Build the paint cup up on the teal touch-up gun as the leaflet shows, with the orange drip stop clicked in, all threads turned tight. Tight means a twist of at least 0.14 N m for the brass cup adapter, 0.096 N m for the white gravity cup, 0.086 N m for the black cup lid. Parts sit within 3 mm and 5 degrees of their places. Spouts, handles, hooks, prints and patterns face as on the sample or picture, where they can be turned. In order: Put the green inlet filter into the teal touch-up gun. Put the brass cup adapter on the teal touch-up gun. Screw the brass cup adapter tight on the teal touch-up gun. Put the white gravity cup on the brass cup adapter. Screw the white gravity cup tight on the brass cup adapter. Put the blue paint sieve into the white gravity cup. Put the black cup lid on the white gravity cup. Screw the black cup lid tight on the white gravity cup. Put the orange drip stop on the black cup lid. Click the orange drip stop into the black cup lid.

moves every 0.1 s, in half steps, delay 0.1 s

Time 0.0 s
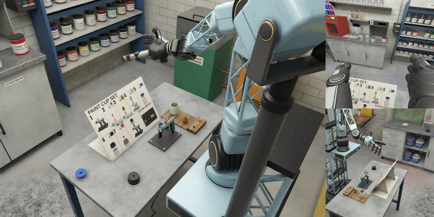C538 R472634535419529551552495585152t500408676i530590678m500590678r470590678e561548410

hold
B495500500
B481500500
B466500500
B456500500
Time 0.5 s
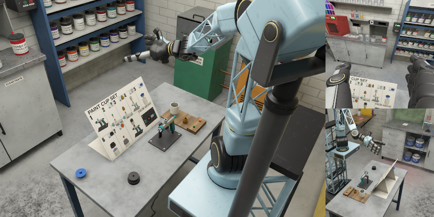C538 R475635532419529551552495585152t500408676i530590678m500590678r470590678e563548408

B458500501
B469500501
hold
hold
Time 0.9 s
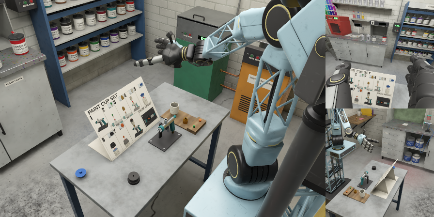C538 R488634522419529551552495585152t500408676i530590678m500590678r470590678e575548398

hold
hold
hold
hold
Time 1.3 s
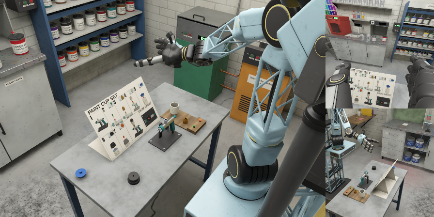C538 R487634522419529551552495585152t500408676i530590678m500590678r470590678e576548398

hold
hold
hold
Ri500507497r500507497
Ri500517491r500517491
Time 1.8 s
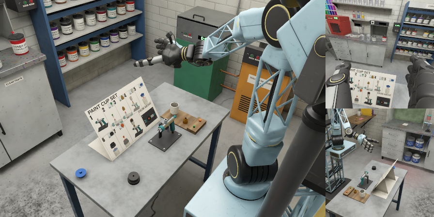C538 R487634522419529551552495585152t500408676i530590678m500590678r470590678e576548398

Ri500523487r500523487
Ri500523486r500523486
Ri500516489r500516489
Ri500512491r500512491
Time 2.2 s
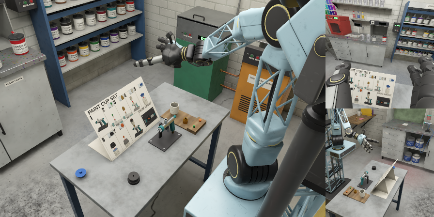C538 R487634522419529551552495585152t500407676i530611667m500590678r470611667e576548398

Ri500508493r500508493
hold
Rt500502500m500498500
R502504504497500500500t500506500m500495500
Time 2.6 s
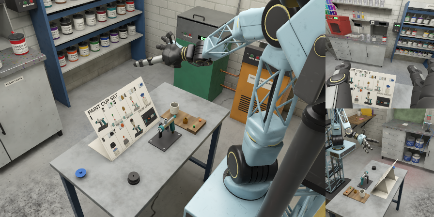C538 R487634522419529551552495585152t500407676i530623658m500590678r470623658e576548398

R505510510493500499500t500509500m500492500
R513520519488498498500t500510500m500490500
R519528527481496497500t500510499m500489499
R526540540474496497500t500509499m500489499
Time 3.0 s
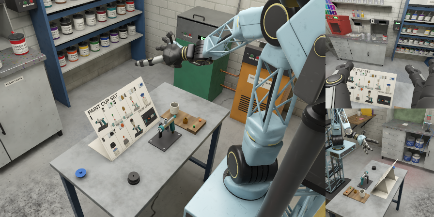C538 R488636524419532549552498586142t500416676i530624657m500582679r470624657e576548400

R528546547468496494500t500507500m500490500
R533552551465496494500t500506500m500490500
R534554552463496495500t500506500m500489500
R536558554463496495500t500507500m500488500
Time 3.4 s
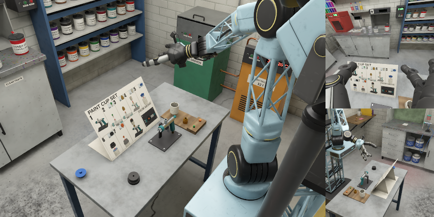C538 R494646533419544539549515586120t500425676i530624657m500569678r470624657e575549414

R537558552464498493500t500508500m500488500
R539560546464500493500t500508500m500488500
R540560542464502490500t500509500m500488500
R540562539464506490500t500509500m500488495
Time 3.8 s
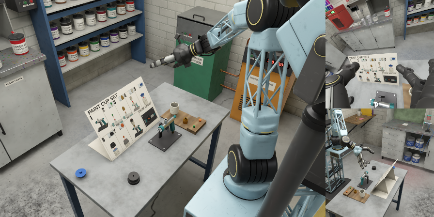C538 R502659543420555524549536580099t500433676i530624657m500555678r470624657e575554433

R541562535465508489500t500509500m500488490
R542562528468512489500t500509499m500489485
R543562521470514485500t500510499m500490486
R542562512472518484500t500510499m500490491
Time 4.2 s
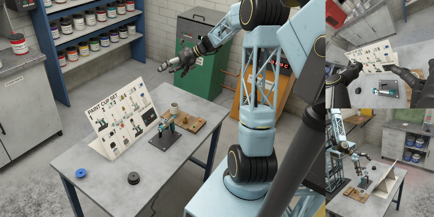C538 R511672550426566513556551565073t500442676i530624657m500539669r470624657e575559447

R542560506473520482500t500510495m500490496
R543558499477522481500t500511490m500490499
R544554495478522479500t500511486m500495500
R540550487481524479500t500510486m500495500
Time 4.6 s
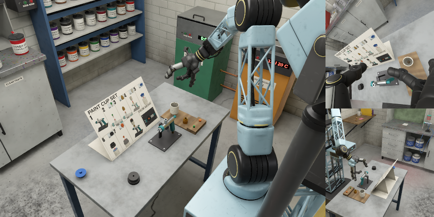C538 R520685552435576509570554546049t500454672i530624657m500527660r470624657e573562454

R538550483482526477500t500510490m500496500
R537548478485526477500t500509495m500497500
R537544478487526476500t500507499
R536544476488526474500t500506501
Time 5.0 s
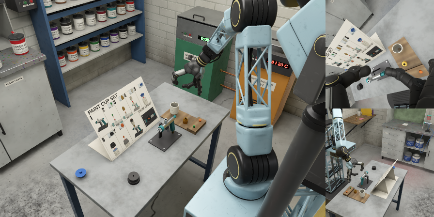C538 R529696548449586509584548525031t500467657i530624657m500522660r470624657e569562453

R536544473489528475500t500506501
R534544472489528475500
R535544474489526475500t500500499m500499500
R535546474488526474500t500502499i500499502m500494498r500499502
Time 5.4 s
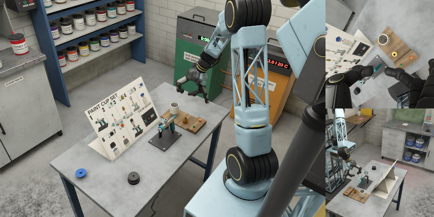C538 R537705543466593510594534503025t500474658i530624657m500522660r470624657e564562451

R535548474488528474500t500501500i500500501m500499500r500501500
R535552474488528474500t500501500m500498499r500500501
R535558474488526477500t500502500m500503501
R532572477490524478500
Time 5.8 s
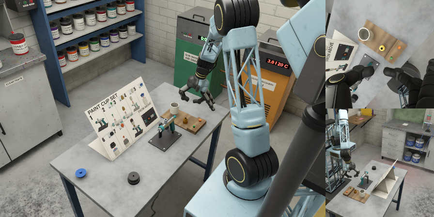C538 R545715538484599506597517482021t500475658i530625657m500519659r470625657e555564452

R527584481491520479500i500500499
R517594486493514486500t500501500
R512592492495510490500i500502498
R510580495i500505496
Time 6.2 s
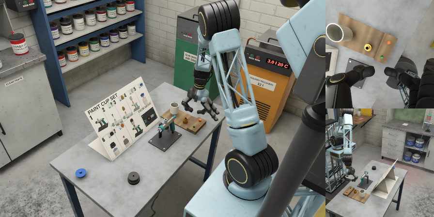C538 R550732534497600501595503468022t500476658i530621660m500521660r470624657e545572461

R503562497500502497500i500505496
R501542498
R500524500
hold
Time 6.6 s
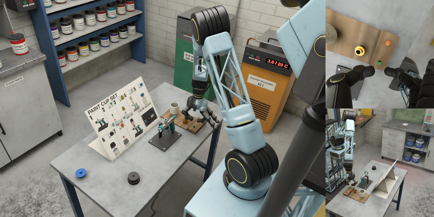C538 R552746533500600500594500465022t500476658i530625657m500521660r470624657e541580470

hold
hold
hold
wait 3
R500512497
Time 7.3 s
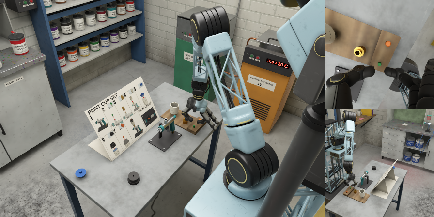C538 R552747533500600500594500465022t500476658i530624658m500521660r470624657e541580471

R500526497
R500536497
R498536499498500499500e501522524
R498532499
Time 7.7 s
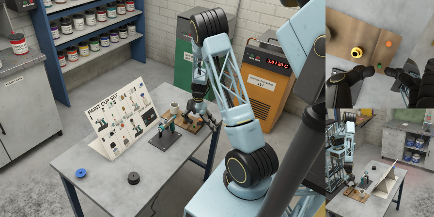C538 R552751533500600500594500465022t500476658i530624658m500521660r470624657e541583474

R500524500
R501512498
hold
R500500500
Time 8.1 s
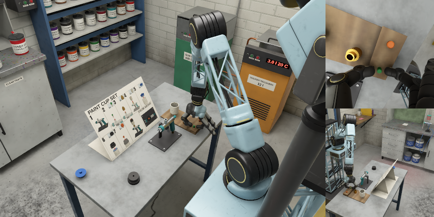C538 R552757532501600499594499465022t500476658i530624658m500521660r470624657e541586477

hold
Rt500502500i500501499m500498500
Rt500505500m500495500
hold
Rm500495500
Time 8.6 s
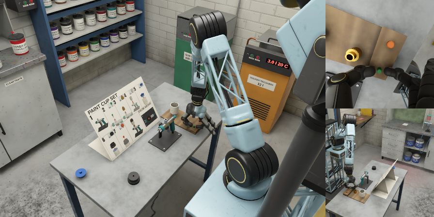C538 R552757532500600499594499465017t500479657i530623659m500519660r470624657e541586477

Rt500503500m500495500
Rt500503500m500495500
Rt500503500m500495500
Rt500499500m500499500
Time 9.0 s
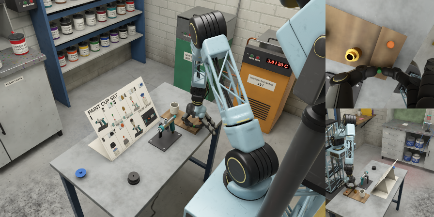C538 R552756532500600499594499465009t500482658i530623659m500514660r470624657e541586477

Rt500501499i500499500m500497498r500497502
Rt500501498i500495504m500496497r500493506
R500500500t500504498i500493506m500495497r500493506
R500494500t500503499i500495504r500492506
R500486500i500497502r500492506
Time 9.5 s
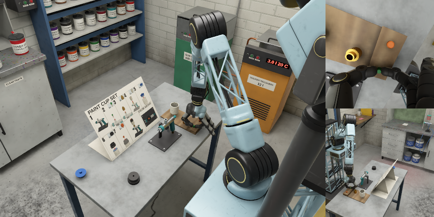C538 R552757532500600499594499465008t500482657i530616665m500513659r470619662e541586477

R500472500i500497502r500492506
R498456499r500492505
R497436497i500496503m500496499r500493504
R494418495
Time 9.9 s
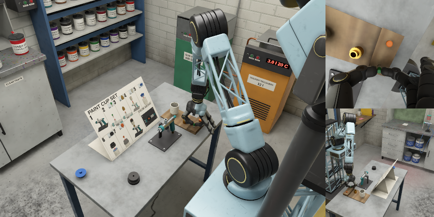C538 R552751532500600499594499465007t500482657i530612667m500513659r470610668e541583473

R481410489500498500500r500495503
R466410482500494500500t500503499i500501499m500495498r500494503
R447422473500492500500
R430434465498492499500
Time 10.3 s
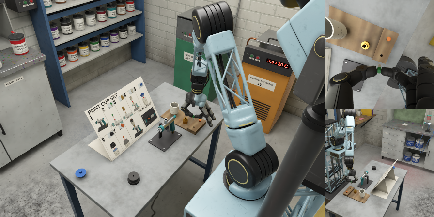C538 R548733530500600500594500467007t500482658i530609670m500513660r470603672e541572459

R418446457498492499500i500498501
R414452453500490500500
R412456452500490500500i500496503
R414456453500490500500i500496502
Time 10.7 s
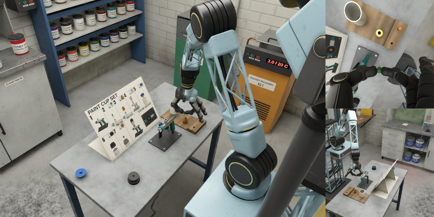C538 R532721522500600500596500473007t500482658i530609669m500513660r470600674e538565444

R415462455497490500500
R423468458497490500500i500500499
R439484470499492502500i500498501
R456502478500494500500i500496502
